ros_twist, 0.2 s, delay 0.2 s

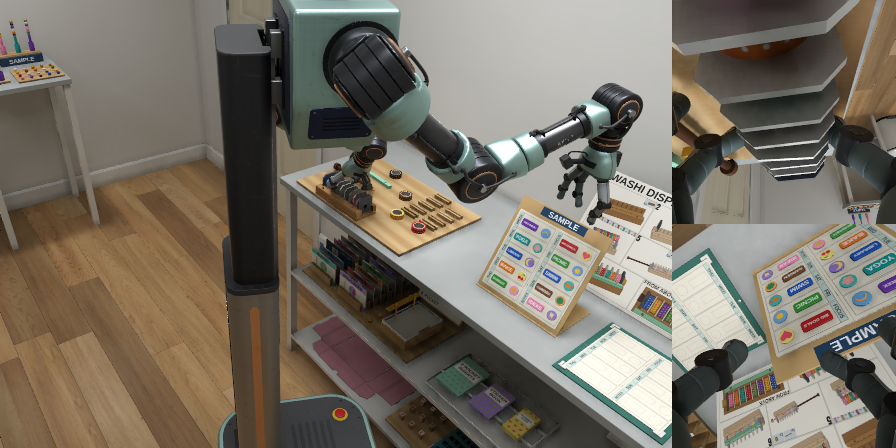R 593 -114 307, 0 0 -100, 0 100 0, 68, tips 0 -34 145, 12 71 147, -12 33 146. L 207 478 60, -23 49 -84, -95 -28 9, 68, tips 0 34 145, 12 -71 147, -12 -32 147. Base. Camera -162 -1048 943, 19 82 -55, 98 -20 4

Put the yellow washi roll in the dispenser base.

right_twist: {linear: {x: 0.000, y: 0.000, z: 0.000}, angular: {x: 0.00, y: 0.00, z: 0.00}}
right_gripper: {position: 0.068}
right_thumb: {thumb_x: 0.000, thumb_y: 0.000, thumb_z: 0.000}
right_index: {index_x: 0.000, index_y: 0.000, index_z: 0.000}
right_middle: {middle_x: 0.000, middle_y: 0.000, middle_z: 0.000}
left_twist: {linear: {x: -0.001, y: 0.000, z: 0.088}, angular: {x: 0.00, y: 0.00, z: 0.00}}
left_gripper: {position: 0.069}
left_thumb: {thumb_x: 0.000, thumb_y: 0.000, thumb_z: 0.000}
left_index: {index_x: 0.000, index_y: 0.000, index_z: 0.000}
left_middle: {middle_x: 0.000, middle_y: 0.000, middle_z: 0.000}
cmd_vel: {linear: {x: 0.000, y: 0.000}, angular: {z: 0.00}}
